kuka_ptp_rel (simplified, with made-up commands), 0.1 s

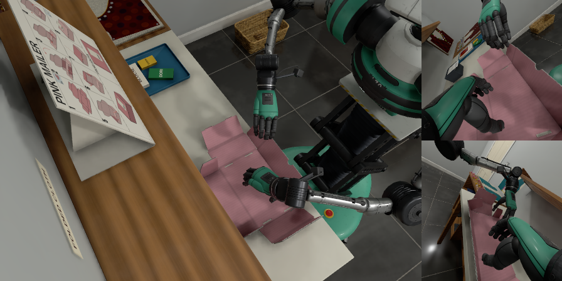R joints 7 63 -20 132 73 -45 -16, 381 -120 912, 12 24 -96, 53 81 26, 43, tips 15 17 125, 21 76 125, 4 76 125, -12 77 122, -27 79 109. L joints 46 19 -36 85 67 -84 -50, 509 35 886, 1 0 -100, -6 100 -1, 72, tips 15 -3 124, 21 -90 126, 4 -91 125, -12 -91 121, -27 -89 109. Torso joints 275. Base. Camera 876 307 1884, -27 -43 -86, -86 52 1

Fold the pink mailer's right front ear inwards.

R: PTP_REL {A1 -6.73, A2 1.25, A3 2.52, A4 0.10, A5 -2.87, A6 5.78, A7 2.50}
R: GRIP(43.1)
L: PTP_REL {A1 -0.85, A2 -0.44, A3 -0.51, A4 -1.73, A5 -0.46, A6 1.67, A7 -1.58}
L: GRIP(72.2)
